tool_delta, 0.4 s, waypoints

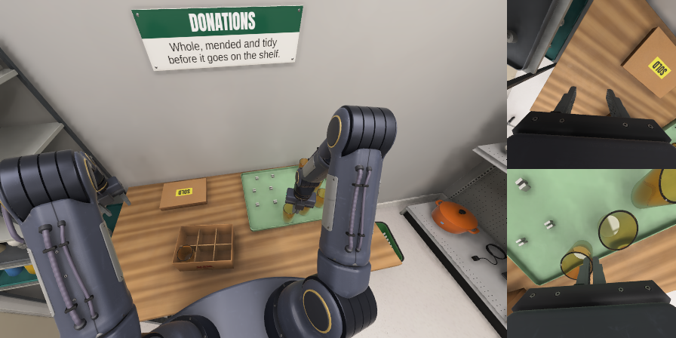R 184 713 413, -2 100 1, 98 2 -21, 5. L -505 607 364, 0 100 0, 74 0 67, 57. Base. Head -15 47. Camera 799, 0 74 68, 100 0 0

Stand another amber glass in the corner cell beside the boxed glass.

R498493419500500501495 L500500500500500499500 B500500500
